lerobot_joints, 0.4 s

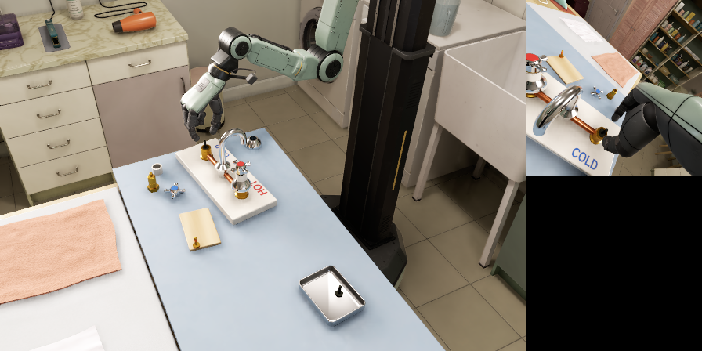R joints -5 7 115 1 -84 -2, 597 66 110, 1 0 -100, 99 13 1, 20, tips 19 28 148, 20 82 150, 8 52 89, -13 48 79. Torso joints 798. Base. Camera 1003 1190 957, -36 -67 -65, -88 47 0
{"j1.pos": -4.6, "j2.pos": 6.9, "j3.pos": 114.5, "j4.pos": 1.5, "j5.pos": -84.1, "j6.pos": -2.4, "grip.pos": 17, "thumb_x.pos": 19.2, "thumb_y.pos": 28.2, "thumb_z.pos": 148.4, "index_x.pos": 19.9, "index_y.pos": 82.2, "index_z.pos": 149.9, "middle_x.pos": 8.2, "middle_y.pos": 52.1, "middle_z.pos": 89.4, "ring_x.pos": -13.2, "ring_y.pos": 48.2, "ring_z.pos": 79.4, "t1.pos": 797.9, "forward.pos": 0.0, "left.pos": 0.0, "turn_left.pos": 0.0}

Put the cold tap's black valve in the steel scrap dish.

{"j1.pos": -4.6, "j2.pos": 7.0, "j3.pos": 114.0, "j4.pos": 1.4, "j5.pos": -84.0, "j6.pos": -2.5, "grip.pos": 12, "thumb_x.pos": 19.7, "thumb_y.pos": 33.6, "thumb_z.pos": 148.6, "index_x.pos": 20.9, "index_y.pos": 77.6, "index_z.pos": 149.9, "middle_x.pos": 8.2, "middle_y.pos": 52.6, "middle_z.pos": 89.8, "ring_x.pos": -13.2, "ring_y.pos": 48.3, "ring_z.pos": 80.3, "t1.pos": 797.8, "forward.pos": 0.1, "left.pos": 0.0, "turn_left.pos": 0.0}
